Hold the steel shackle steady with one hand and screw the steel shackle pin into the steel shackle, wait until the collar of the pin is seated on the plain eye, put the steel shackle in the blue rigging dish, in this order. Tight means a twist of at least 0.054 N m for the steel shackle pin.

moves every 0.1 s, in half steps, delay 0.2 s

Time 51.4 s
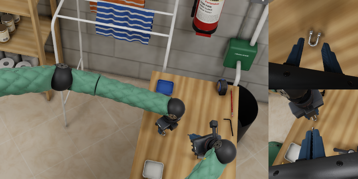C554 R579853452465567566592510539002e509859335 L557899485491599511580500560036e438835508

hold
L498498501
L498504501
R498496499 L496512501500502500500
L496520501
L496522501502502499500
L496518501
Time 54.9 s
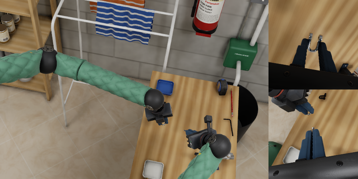C554 R575853458466568566591506541002e509860337 L555886487532594508594467505023e421834530

R467496545503496489500 L494480502501532481500
R465498545504494491500 L494480502501532481500
R470498540502496491500 L493480504503532480500
R473498537502496493500 L494482502503532480500
R477498534502496493500 L494482502501532481500
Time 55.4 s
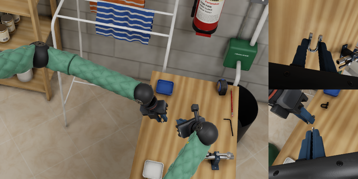C554 R566854470470569566589496545002e507862343 L554881487549587497585451478023e411835538

R479502527 L494482502501530483500
R483504521501500496500 L493480504501530481500
R487506518 L494480502501532481500
R488506516e496504528 L492482502501532481500
R490508515500498500500e496504528 L494480502501532481500
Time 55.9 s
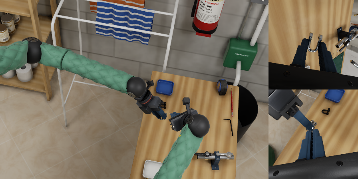C554 R561855478472570566588491547002e506863347 L553877488561577482564439454023e403836544

R492510515e497502526 L495480504501530481500
R493508512 L494480502501530483500
R493506510 L494482500502526485500e497498503
R493504506 L494486502501518487500
R495502504 L496490501500512492500
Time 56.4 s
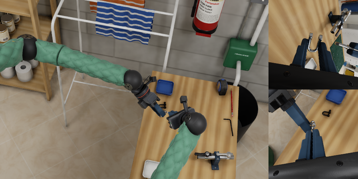C554 R560858482471570566588491547002e505865350 L552872488565567464537431438023e397836548

hold
L498496499500502500500
hold
hold
R494498502
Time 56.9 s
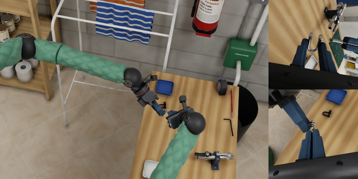C554 R559859483471570566588491547002e505865351 L552871489565564459529429435023e395835549

R493502504
R493504506
R494504508502498501500 L496496501
R493504506
R495504504501500502500
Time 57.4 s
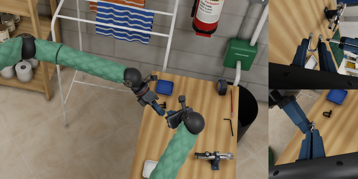C554 R559860484471570566588491548002e504866351 L552871489565564459529429435023e395835549

L498496499
hold
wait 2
R497494503500498500500
R497494503501498502500
hold
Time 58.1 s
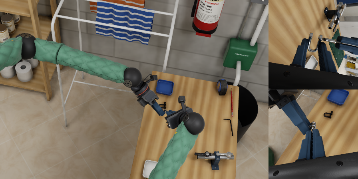C554 R558861485470569566587492548002e504866352 L552871489565564459529429435023e395835549

hold
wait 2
R499498498
R499498498499500498500
hold
hold
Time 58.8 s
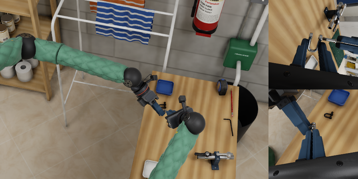C554 R558861485469568566587493549002e504866353 L552871489565564459529429435023e395835549

R496498501
R497500503502500501500
R495502506
R493502506
R493502506
R495502506
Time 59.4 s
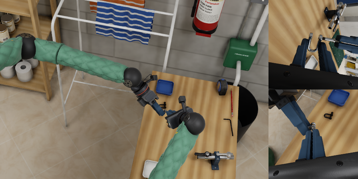C554 R558862486469568567587493549002e504866353 L552871489565564459529429435023e395835549

R495504506
R495504506
R493504506
R495502506
R495500504
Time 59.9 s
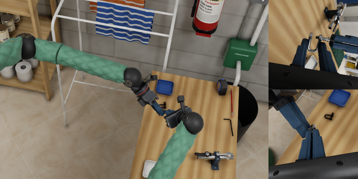C554 R557864488469568567587492549002e503867354 L552871489565564459529429435023e395835549

R497500503
hold
hold
hold
R498498501487530527500e492504523
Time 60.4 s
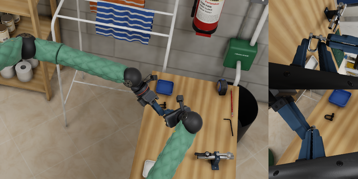C554 R557865489469568567587493549002e503867355 L552871489565564460529430435023e395835549

R498498501474560555500
R496498501469570565500
R496498501469568565500e489508532
R496498501469570565500
R496498501467570566500
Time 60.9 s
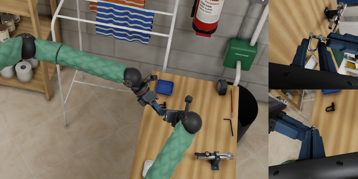C554 R557865489470568567594535507002e501869356 L552871489565564460529429435023e395835549

R498498501468570568500e486508537
R496498499469570567500
R496498499469570565500
R496496501467568566500e487502541
R496498501468570568500
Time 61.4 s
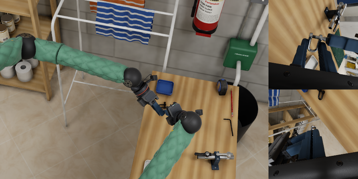C554 R557865489471569566539572442002e496873362 L552871489565564459529430435023e395835549

R496498501469570567500
R496498499469568565500e483504542
R496496499469566565500
R496496501469568567500
R496498501469568565500e480502547
